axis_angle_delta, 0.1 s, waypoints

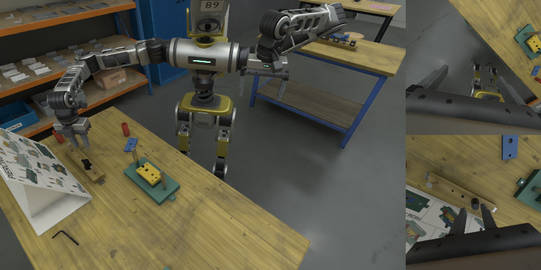R 461 -420 136, 0 0 -100, -19 98 0, 32. L 354 238 390, 0 0 -100, 0 -100 0, 110. Base. Camera 1007 169 776, -73 -13 -67, -19 98 1

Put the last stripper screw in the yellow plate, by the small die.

right position: -0.1 -3.4 -2.5; rotation: -0.02 -0.02 1.00 16.9
left position: 0.1 0.0 0.0
base: 0.0 0.0 0.0
